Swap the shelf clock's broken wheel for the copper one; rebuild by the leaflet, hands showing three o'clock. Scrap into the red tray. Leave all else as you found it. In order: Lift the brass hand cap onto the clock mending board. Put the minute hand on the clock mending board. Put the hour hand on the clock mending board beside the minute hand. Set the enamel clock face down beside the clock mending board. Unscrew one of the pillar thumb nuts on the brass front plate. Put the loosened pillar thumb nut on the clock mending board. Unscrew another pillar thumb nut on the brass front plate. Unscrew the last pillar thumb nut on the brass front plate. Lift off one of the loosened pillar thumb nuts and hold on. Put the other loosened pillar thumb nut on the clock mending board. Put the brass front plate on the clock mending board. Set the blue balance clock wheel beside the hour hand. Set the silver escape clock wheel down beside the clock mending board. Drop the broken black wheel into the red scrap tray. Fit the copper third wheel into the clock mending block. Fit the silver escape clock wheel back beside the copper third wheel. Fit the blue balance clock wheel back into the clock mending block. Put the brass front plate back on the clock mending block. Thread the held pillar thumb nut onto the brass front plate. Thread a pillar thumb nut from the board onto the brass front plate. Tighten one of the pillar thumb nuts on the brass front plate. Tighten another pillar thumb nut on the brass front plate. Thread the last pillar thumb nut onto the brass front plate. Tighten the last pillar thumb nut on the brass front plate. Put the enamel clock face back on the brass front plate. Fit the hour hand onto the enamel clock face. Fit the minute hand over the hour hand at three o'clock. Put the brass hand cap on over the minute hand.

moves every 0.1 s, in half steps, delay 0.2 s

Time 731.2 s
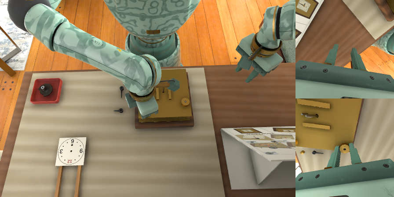C564 R490654309499600499515499401025e429587343 L571647336499600499448500585036e627588384

R502498501498616499500
R502498501498616499500
R502498501497614501500
R502498501497614501500
R502498501497614501500
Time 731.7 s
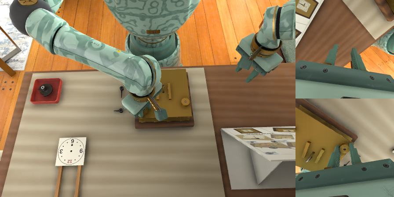C564 R490654309500600500425500434025e428590343 L571647336499600499448500585036e627588384

R502498501497616501500
R502498501497616501500
R502498501497616501500
R502498501498614499500
R500498500500614500500
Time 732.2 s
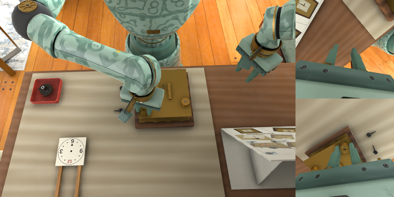C564 R491655309499600499413500549025e427594343 L571647336499600499448500585036e627588384

R500498500500616500500
R502498501498614499500
R502498501498616499500
R500498500498616499500
R500498500498608499500
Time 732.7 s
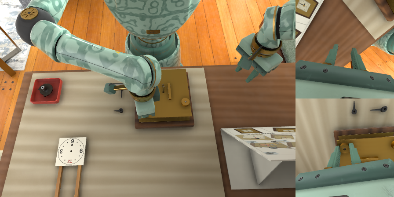C564 R491655309499600499493501600025e427598342 L571647336499600499448500585036e627588384

R499498502498566499500
R501498503498522499500
hold
hold
R501498503500450500511
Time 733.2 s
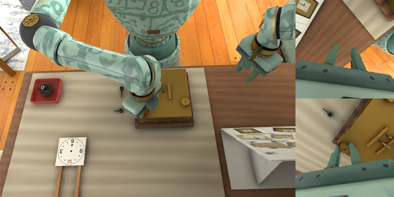C564 R491655309500600499562501578025e427602342 L571647336499600499448500585036e627588384

R501498503500400500500
R500498500500384500500
R500500500500384500500
R499498502500386500500
R499498502500384500500
